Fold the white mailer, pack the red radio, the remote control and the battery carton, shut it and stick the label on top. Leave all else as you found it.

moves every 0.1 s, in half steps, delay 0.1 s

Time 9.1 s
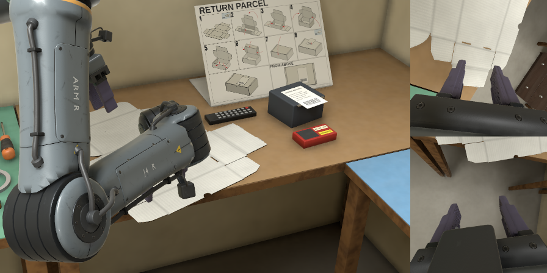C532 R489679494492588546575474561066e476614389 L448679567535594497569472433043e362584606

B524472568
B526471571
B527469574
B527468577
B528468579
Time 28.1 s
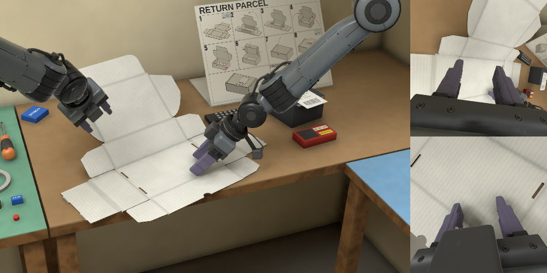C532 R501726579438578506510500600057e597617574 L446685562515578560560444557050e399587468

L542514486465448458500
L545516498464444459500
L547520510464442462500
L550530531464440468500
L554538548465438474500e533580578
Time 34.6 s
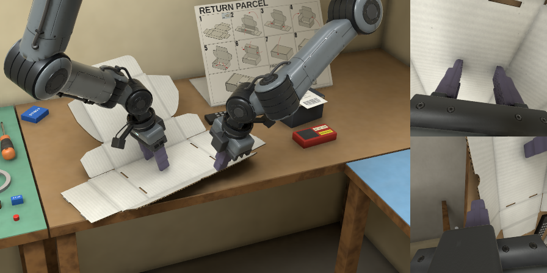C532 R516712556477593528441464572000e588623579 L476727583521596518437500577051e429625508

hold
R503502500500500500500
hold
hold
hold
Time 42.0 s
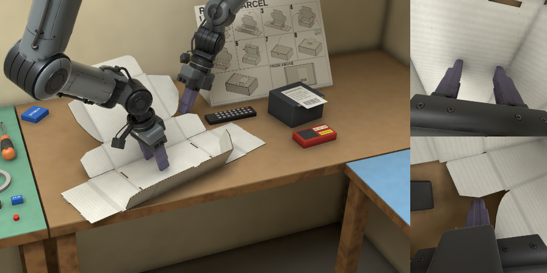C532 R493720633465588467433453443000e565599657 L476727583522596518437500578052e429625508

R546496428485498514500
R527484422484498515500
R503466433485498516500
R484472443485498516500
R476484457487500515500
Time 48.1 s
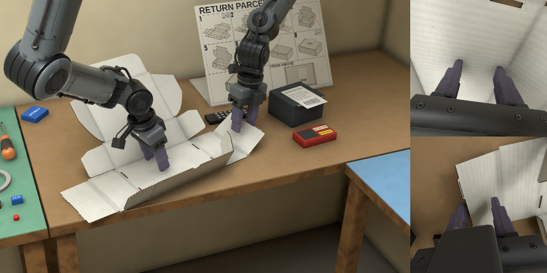C532 R531720616492599493422489438042e583596653 L476727582522596518437500578052e429625508

R473482479500500500472
R472490477
R476498479499500501476
R488500486
R495504493
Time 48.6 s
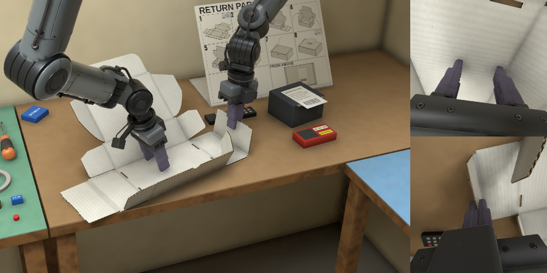C532 R525716611491599493422489438002e580598653 L476727582522596518437500578052e429625508

hold
R500504497
R500498497
R498490496
R497474495
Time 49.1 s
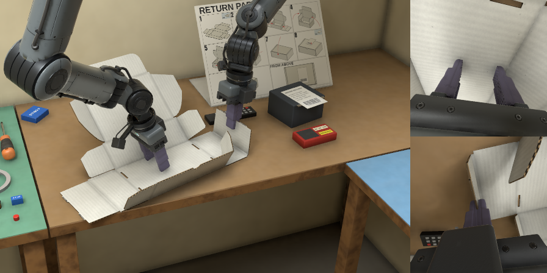C532 R525716611492599494422490439002e579599653 L476727582521596518437500578052e429625508

R492458490
R482448484
R473444476
R463448467
R455456460499498501500
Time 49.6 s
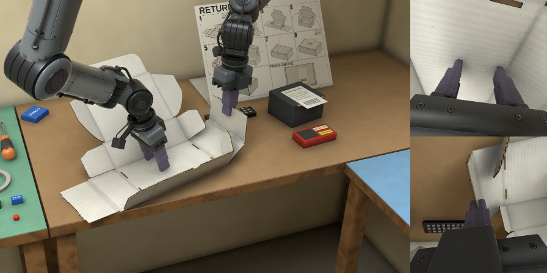C532 R521703607493600495422491439002e580596655 L476727582521596518437500578052e429625508

R449470455503498494500
R448482453509498487500e392560476
R454494459511498485500e383558465 L501514496
R463500469509498487500e395542465
R481504483505498491500e435520479
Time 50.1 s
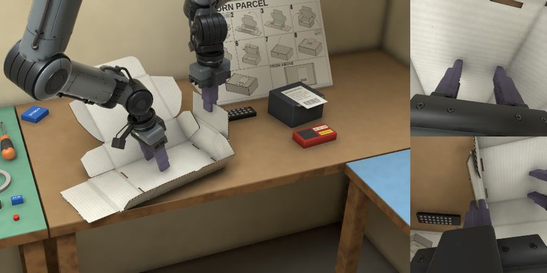C532 R508696597504600503421505438002e558608650 L476727582522596517438500578052e429625508

R497506495501498499500
R523510513491498510500
R544512529480500522522e654444538
R559520539477500525500e673426532
R557522541479498524540
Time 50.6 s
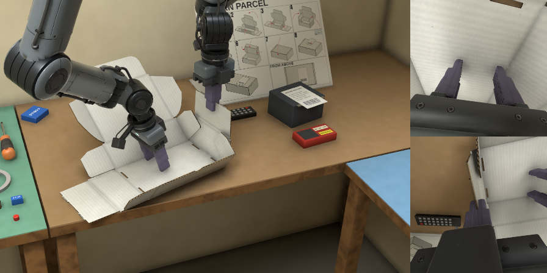C532 R513697601496600497421495438002e565605652 L476727582521596517437500578052e429625508

R544486532483500519500
R535440524488500513500 L501514496500498500500
R521442519
R510478507
hold
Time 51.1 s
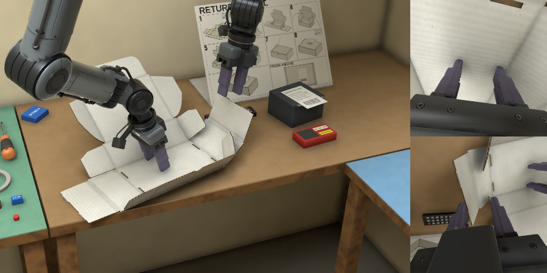C532 R522689608484598487423479439042e590586656 L477727582521596517437500578052e429625508

hold
hold
R500500500
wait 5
R501500501
hold
hold
R481500488494530497503 L501466499
R462500474487562494504 L501418499500500500500
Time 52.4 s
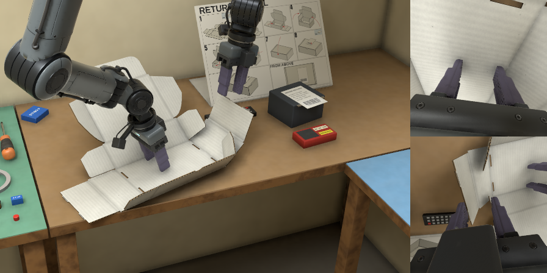C532 R522689608484598487423479439042e590586656 L477727582521596517437500578052e429625508

R450500466485572492500 L497392500500502500500
R450502466485572492506 L498392493501506501490
R450506466484572491500 L498414460510518504500
R448512462484572491500 L493442424517530508480
R439520454484572491500e455554473 L489464399520536510500
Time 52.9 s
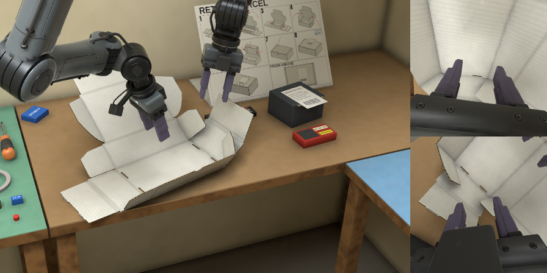C532 R508690599481597485402482508048e580600651 L476701577521596520445494583052e419619494

R437528454484572491503e450558466 L491476393522540512469
R432536453484572491500 L490482391523542510500
R434546451484570491500 L490486391523544510483
R445572459485556492500 L486500393526548513500
R463596472491540495500 L483518396528552514494
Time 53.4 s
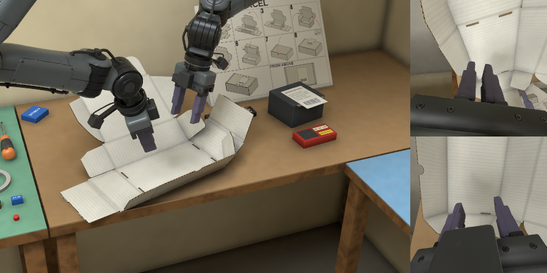C532 R490700586479596483428496569051e568616638 L473695547522592532483471594012e407599470

R482610487496522499500 L482534400528558517500
R496610496 L482544409528560520495
R500578506 L488550438531556525500
R502540504e484504494 L493556466533554529500
R503524505 L498560493536550532500
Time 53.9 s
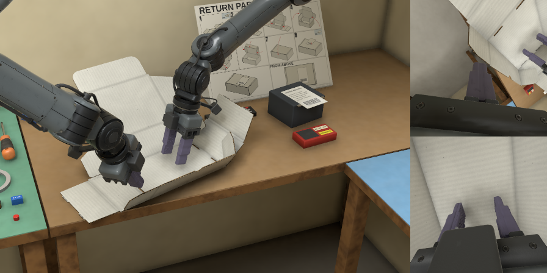C532 R486725583478596483438500579051e562622630 L469704525525587542534451581000e407592462

R502520504 L499556507536544532500
R501516501 L500534506521528522500e517532518
hold
hold
hold
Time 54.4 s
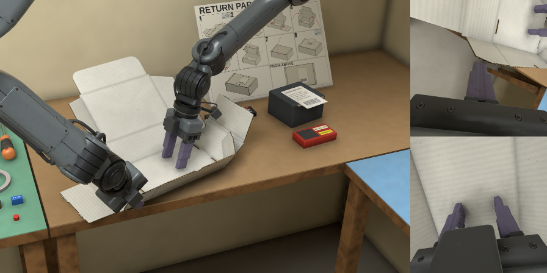C532 R486727583478596483438500579051e561622629 L469715525522581555567447552000e411600466

L501500499500500500500
hold
L503516508
L507548528
L501544544500500497500
L478504545500502492500
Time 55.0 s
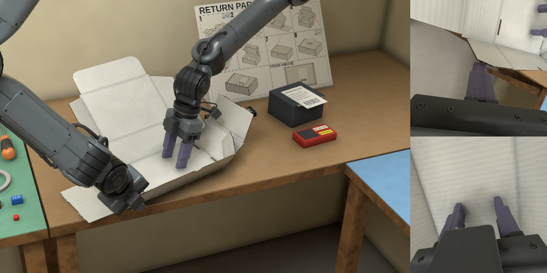C532 R486727583478596483438500579051e561622629 L470721528522581555567447552000e414604468

L465476542499506489500
L466476550498508487500
L483478552496508486500
L493480553496508486500
L506486551496508486500
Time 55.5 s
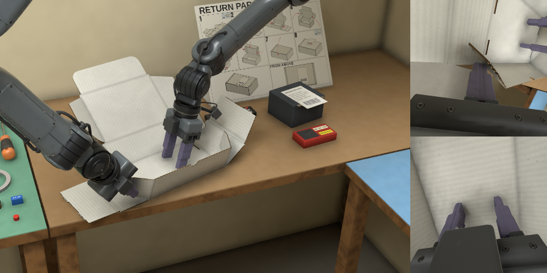C532 R486727583478596483438500579051e561622629 L465718541533579552563440549000e407602474

L517490547496508486500
L526494540496510486500
L529500531495510488500
L531504525497508489500
L531506517497508489500
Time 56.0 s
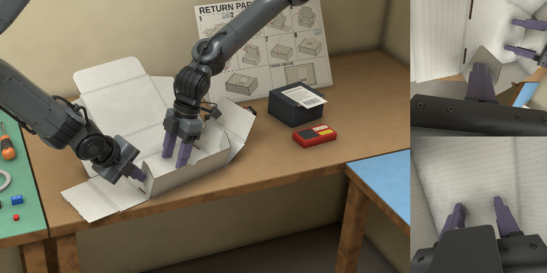C532 R486727583478596483438500579051e561622629 L470716552547575546559434547000e405605483

L497500503493508496500
L437490489490504508500
L393486487491500510500e456452495
L385486499492500506500
L391488520494504500500
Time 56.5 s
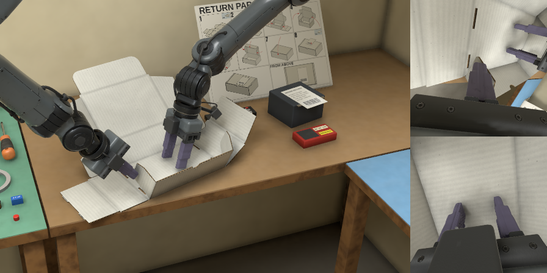C532 R486727583478596483438500579051e561622629 L461715553549578539561438548000e400601486

L396494538498504493500
L404498559502504491500
L419500575
L431502589
L439506595499500499500
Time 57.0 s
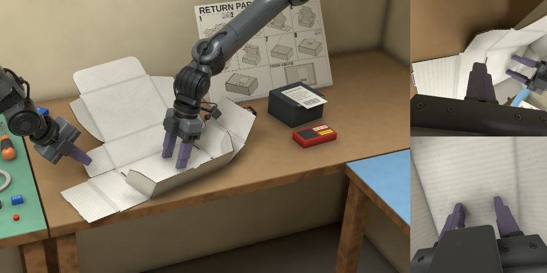C532 R486727583478596483438500579051e560622629 L432713568553577537561436547000e394598500

L463518583
L500538557
L533540511
L545516468500500500500
L544498445501500499500
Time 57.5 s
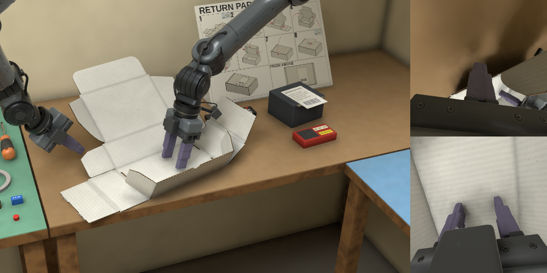C532 R486727583478596483438500579051e561622629 L430720582554576536560435547000e399604511

L551496441501500496500
L563490454501502496500
L561474477503500497500
L559472497503500497500
L550480510
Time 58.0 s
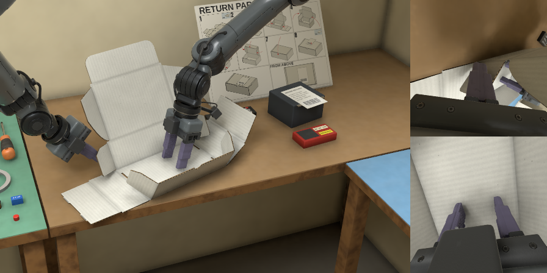C532 R487727583478596483438500578051e561622630 L443716572555574538558433546000e398603501

L536490519503500497500
L531496522
L530502524503502497500
L525506526
L510504492497498503500
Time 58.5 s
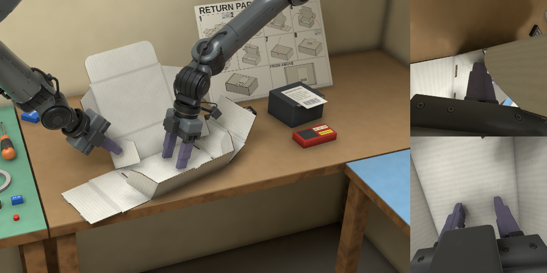C532 R487727583478596483438500578051e560622629 L454714578557572539557431544000e401606504

L489496431495496512500
L468494386490496520510e472456424
L458498376483496528509
L445506391475498540530
L431518400462500552500
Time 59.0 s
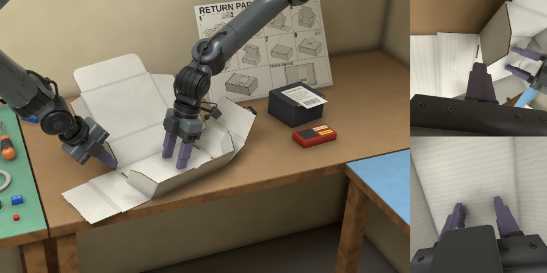C532 R487727583478596483438500578051e561622630 L449714559545582534565443551000e397599490

L428534422459500552540
L439554442467500543530
L458552463477500528500
L482526484488500513500
hold
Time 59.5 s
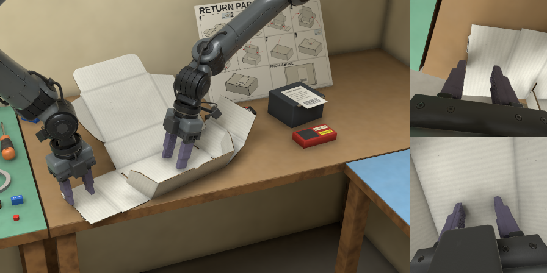C532 R487727583478596483438500578051e560622629 L433724539507600506578491562042e397600491

hold
hold
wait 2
L500502497
hold
hold
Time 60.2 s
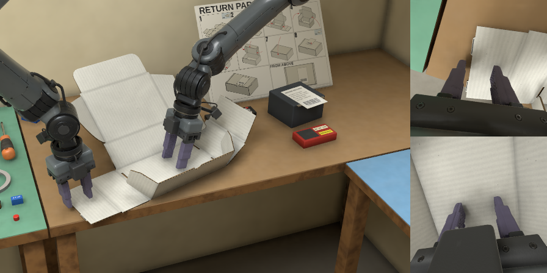C532 R487727583478596483438500578051e560622629 L433725538506600505578492562042e397600491

hold
L504512496500498500500
L507522493
R500516500 L507518495500498500500
L503508500
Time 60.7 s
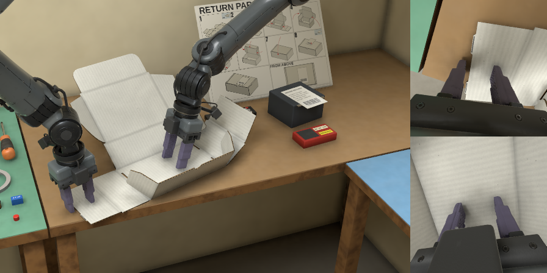C532 R487727583478596483438500578051e560622630 L434728538506600505578492563042e399601492

L504504504
L510502507
L516502512
L516502512
L512500508
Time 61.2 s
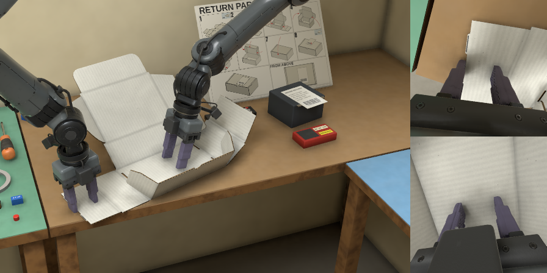C532 R487727583479596483438500578051e560622629 L436728539505600504577494563043e400603493

L512494508
L513488509
L513482509
L515476511
L518470513
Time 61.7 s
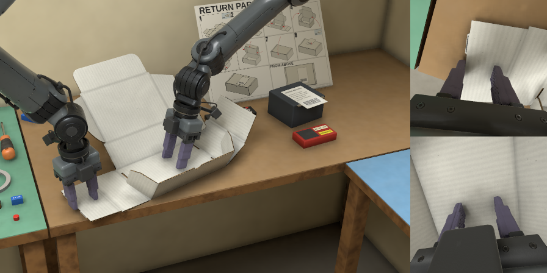C532 R487727583479596483438500578051e561622630 L436725539504600504577494563043e399602492

L521468516
L522470517
L525472520
L528474523
L533478527
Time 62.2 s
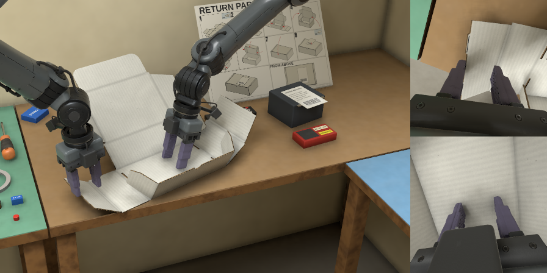C532 R487727583479596483438500578051e561622630 L439716542504600503577495563043e397599491

L534484528
L537490531
L540496530
L541502532
L531506525505500494473
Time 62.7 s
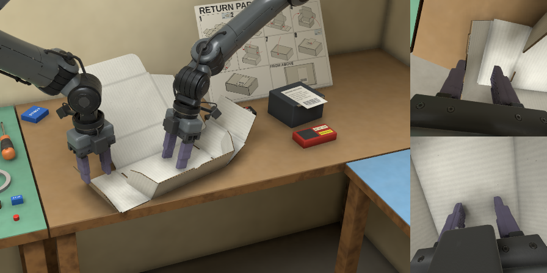C532 R487727583479596483438500578051e561622630 L445711546503600503577496563044e398601495

L493500493508500491500
L448494459509500490465
L428500449509500490500
L437512460511500488475
L452530473511500488500
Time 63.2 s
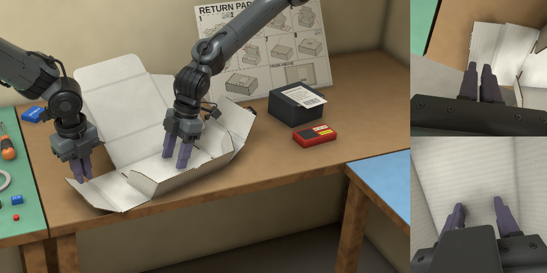C532 R487727583478596483438500578051e560622629 L434712539511599509577486563000e394592484

L461542481509500490500e498496496
L478552491505500491500
L492554500504500496500
L499534501503500497500
L499512499
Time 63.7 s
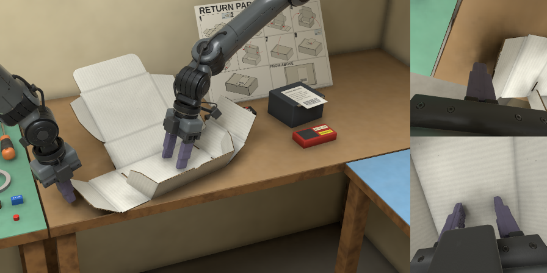C532 R487727583478596483438500578051e560622629 L429724537518597514575477562000e396595486

hold
hold
R500462500500500500515
R499408499500500500529
R499378501
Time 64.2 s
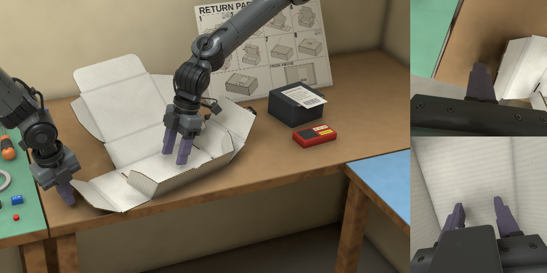C532 R486721583479596483438500578051e562621631 L429724537518597514575477562000e396596486

R505382510500498500531e523476531
R528416538500498494500e523470537
R552454574499498489506
R570486595501498484500
R573506598501498484500
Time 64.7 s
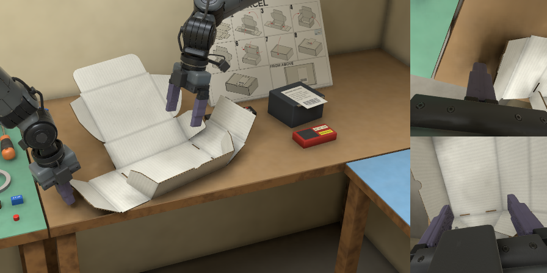C532 R496698596485597483437504578093e573611642 L429724537518597514575477562000e396595486

R557522578499498489500
R538530550500500492500
R517522523
R505508507
hold
